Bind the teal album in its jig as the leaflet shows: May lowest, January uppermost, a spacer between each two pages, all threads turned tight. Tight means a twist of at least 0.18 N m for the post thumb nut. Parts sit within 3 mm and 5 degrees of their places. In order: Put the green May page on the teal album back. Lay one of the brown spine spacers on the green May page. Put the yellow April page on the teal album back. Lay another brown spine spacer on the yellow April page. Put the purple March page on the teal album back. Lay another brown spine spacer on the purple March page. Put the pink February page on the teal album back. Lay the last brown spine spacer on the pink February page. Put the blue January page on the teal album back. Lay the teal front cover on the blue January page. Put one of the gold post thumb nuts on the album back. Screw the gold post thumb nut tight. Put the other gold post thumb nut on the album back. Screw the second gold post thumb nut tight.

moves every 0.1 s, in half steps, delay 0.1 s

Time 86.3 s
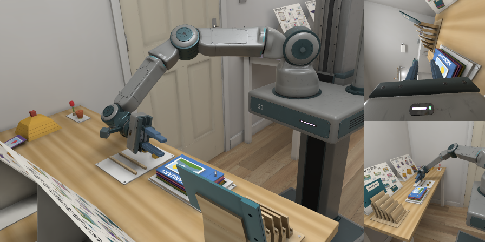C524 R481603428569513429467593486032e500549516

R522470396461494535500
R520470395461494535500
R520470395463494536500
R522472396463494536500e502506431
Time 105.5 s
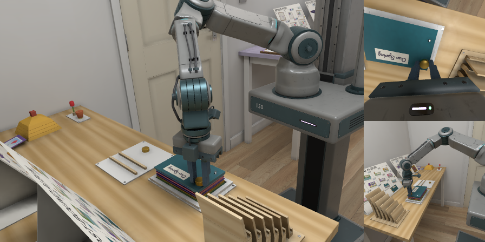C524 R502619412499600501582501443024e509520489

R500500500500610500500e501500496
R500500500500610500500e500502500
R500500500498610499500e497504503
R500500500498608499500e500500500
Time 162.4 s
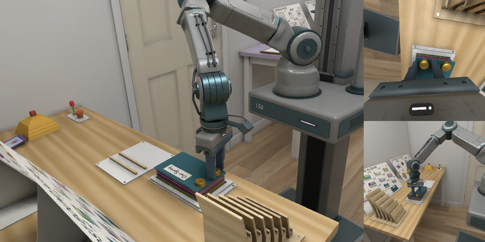C524 R513619422499600501464500407036e511514495

R500500500503384499500
R499500502503386499500
R500500500500386500500
R500500500500384500500
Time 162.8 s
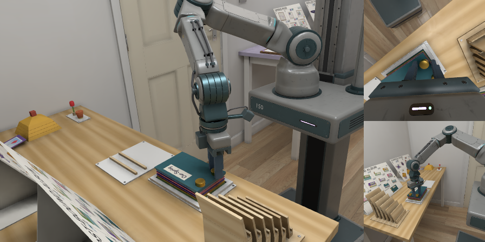C524 R513619422499600501534501406036e508518498

R499500502502384501500
R500500500502386501500
R500500500500386500500
R500500500501384498500
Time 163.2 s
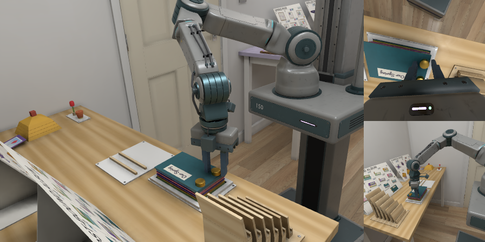C524 R513619422499600501596501471036e505525501

R500500500500384500500
R500500500502384501500
R500500500502386501500e499500502
R500500500500386500500e503492497
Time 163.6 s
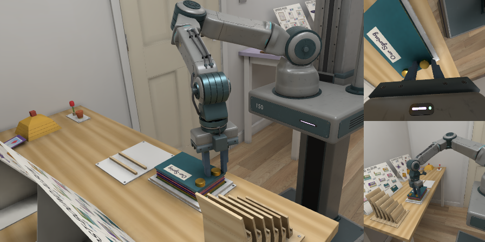C524 R513619422499600501586500550036e504529502

R500500500500384500500
R500498500500384500500
R500500500500384500500e501498496
R500500500502386501500
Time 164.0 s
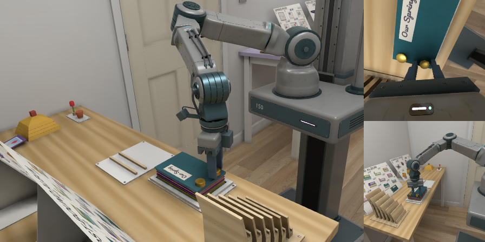C524 R513619422499600501522500598036e503529502

R502498501502386501500
R500500500500384500500e498504506
R499500502500384500500e504488499
R500498500500384500500
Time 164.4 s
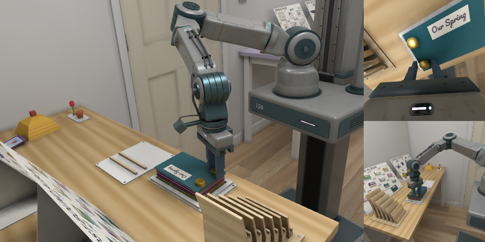C524 R513619422499600501443499582036e504528502

R500500500501386498500
R499500502501386498500
R500500500500388500500
R503500499500420500500
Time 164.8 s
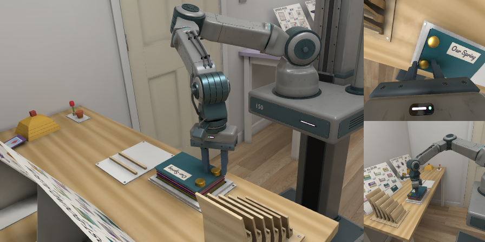C524 R513619422499600501401499515036e503532503

hold
R497500501500494500500
hold
R500500500500500500464
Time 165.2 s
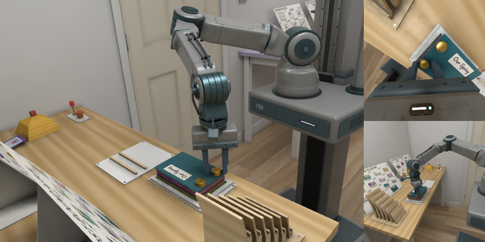C524 R513619422499600501400499500036e502533504

hold
hold
hold
R500500500500504500500
R500500500500538500500
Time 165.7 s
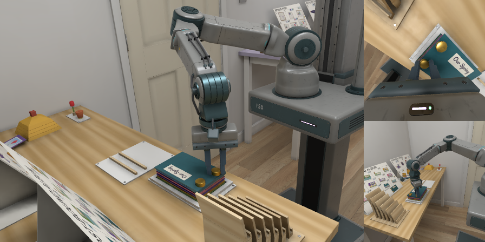C524 R513619422499600501400499500024e502533504

R500500500499580502500
R500500500499606502500
R500500500500614500500
R500500500500616500500
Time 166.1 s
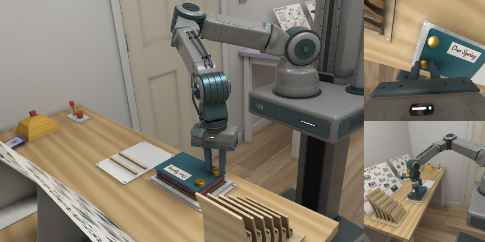C524 R513619422499600500416499554024e504529502

R500500500500616500500
R498500499500616500500
R498500499499616502500
R498500499499614502500
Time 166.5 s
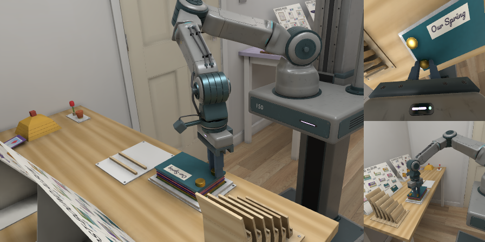C524 R513619422499600501483499599024e506523500

R498500499499614502500
R500500500500616500500
R500500500498616499500
R500500500497616501500
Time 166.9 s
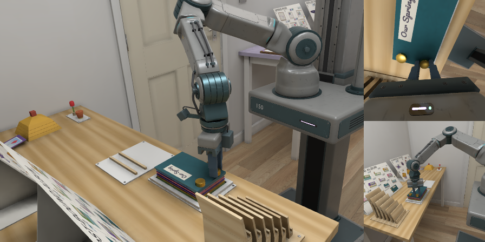C524 R513619422499600501560500580024e508518498

R500500500499616502500
R500500500500614500500
R500500500500614500500
R500500500500616500500e504492495
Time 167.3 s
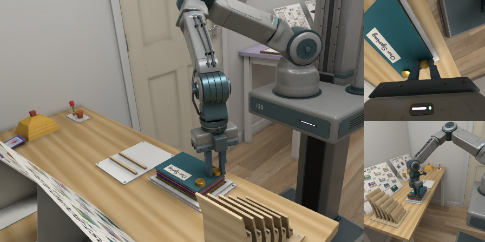C524 R513619422499600501599501510024e512512494

R500500500500616500500e501498498
R500500500498616499500e497504503
R500500500497616501500e503498499
R500500500497616501500e497504501
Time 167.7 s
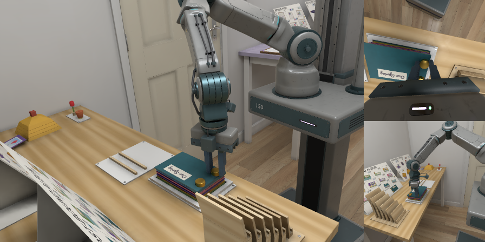C524 R513619422499600501575501434024e512512494

R501500498498614499500
R501500498498614499500e497504501
R501500498498616499500
R501500498498616499500e497506503
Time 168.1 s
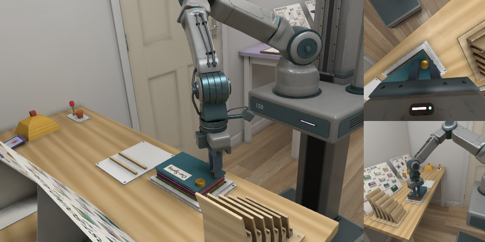C524 R513619422499600501513501401024e512511494

R501500498498616499500
R501500498498614499500
R501500498497612501500e518474483
R501500498499578502500
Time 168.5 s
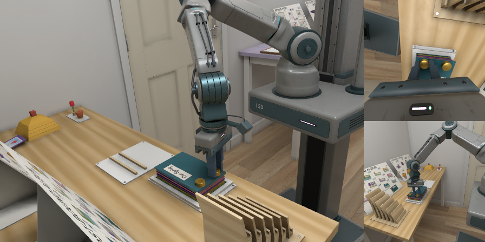C524 R513619422499600501436500423024e513510493

R501500498500534500500
hold
R499500497498500499500
hold
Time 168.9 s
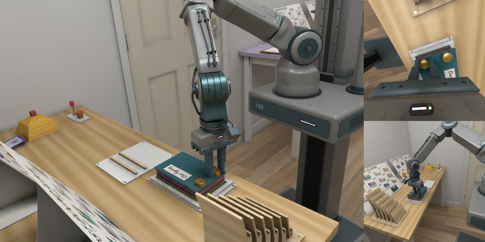C524 R513619422499600501413500450024e515508491

hold
R501500498499500502512
hold
R501500498500498500500
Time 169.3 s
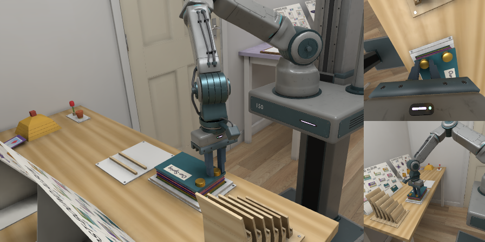C524 R513619422499600501413500451025e515507491

hold
R498500499500496500500
R500500500500462500500
R500500500500420500500
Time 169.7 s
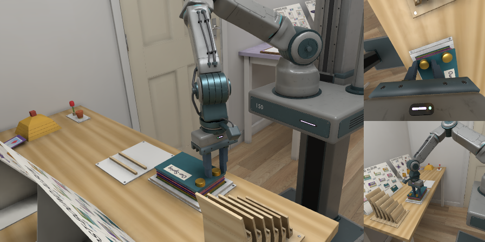C524 R513619421499600501415499448036e514508491

R499500502500392500500
R499500502502386501500
R502500501502384501500
R500500500503384499500
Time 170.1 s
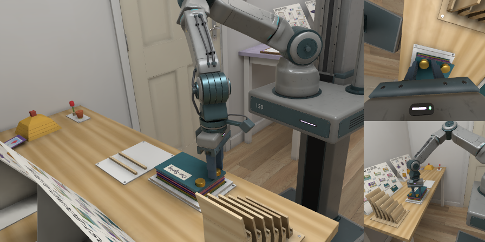C524 R513619422499600501464500407036e511513495

R500500500501384498500
R500500500500386500500
R499500502500386500500
R499500502502386501500
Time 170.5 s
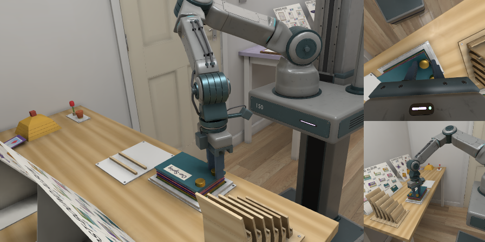C524 R513619422499600500553501415036e507521499

R500500500502384501500
R500500500502384501500
R502500501501384498500
R500500500500386500500
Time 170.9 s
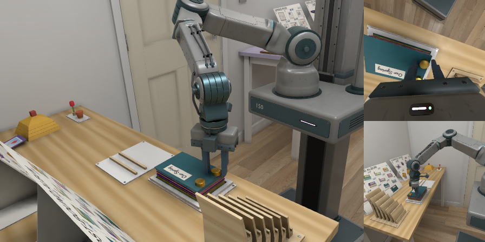C524 R513619422499600501598501481036e505526501

R500500500500386500500
R500500500502384501500
R500500500502384501500e501498498
R500502500500386500500
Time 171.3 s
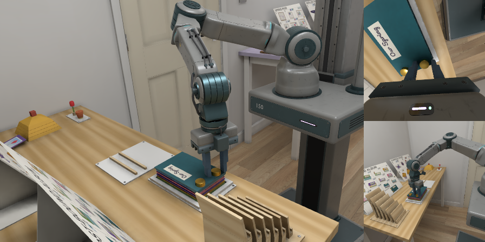C524 R513619422499600501586501550036e503529502

R500500500500386500500
R499500502500384500500e499504502
R500500500502384501500e504488495
R503498499502384501500
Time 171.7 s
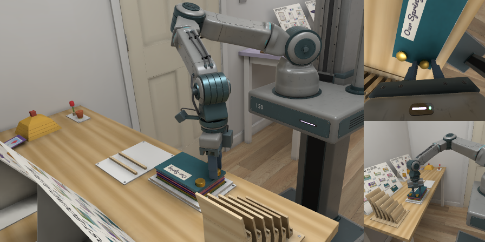C524 R513619422499600501512500599036e504529502

R500500500501384498500
R497500501501386498500e502496501
R500500500500386500500e506484496
R503498499500384500500
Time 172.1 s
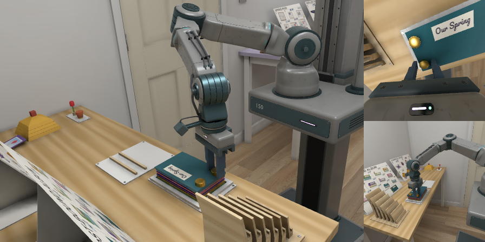C524 R513619422499600501435499576036e504528502

R500500500500384500500
R497500501500388500500
R500500500500422500500
R500500500500466500500
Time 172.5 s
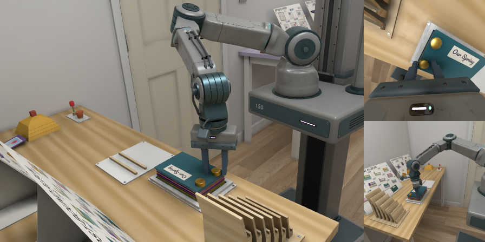C524 R513619422499600501400499507036e503532503

hold
R500500500500500500500
R502500501500500500464
hold
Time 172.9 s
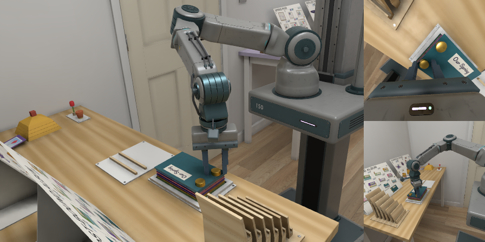C524 R513619422499600501400499500036e503532503

R500500500
hold
R500500500500504500500
R500500500500538500500
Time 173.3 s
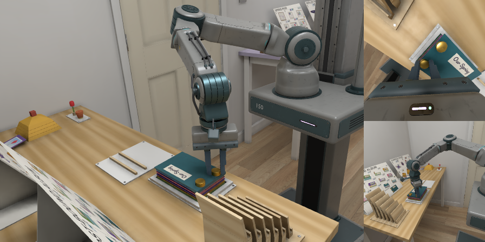C524 R513619422499600501400499501024e503532503

R500500500500582500500
R500500500500610500500
R500500500500616500500
R500500500500616500500
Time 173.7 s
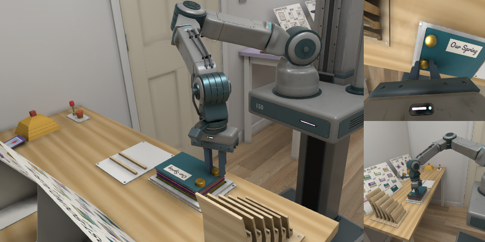C524 R513619422499600501417499555024e503529502

R500500500499618502500
R500500500499618502500
R500500500497618501500
R498500499498618499500
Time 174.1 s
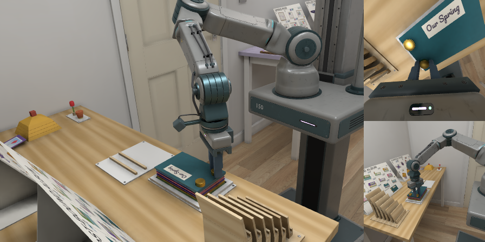C524 R513619422499600501496499600024e506522500

R498500499500618500500
R498500499500618500500
R500500500499616502500
R500500500499616502500
